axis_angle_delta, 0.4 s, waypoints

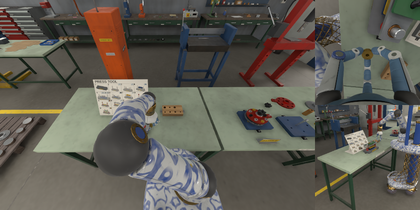R 366 197 984, 1 0 -100, 96 -29 1, 23, tips 0 -20 146, 17 10 146, -16 9 145. Base. Head 0 50. Camera 17 151 1604, 65 0 -76, 0 -100 0

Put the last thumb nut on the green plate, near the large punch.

position: 3.6 7.8 4.6; rotation: -0.02 0.00 1.00 15.2; gripper: 0.8; thumb: 0.0 0.8 -0.3; index: -1.2 -0.7 -0.5; middle: 1.1 -0.6 -0.5
head: -0.1 0.0
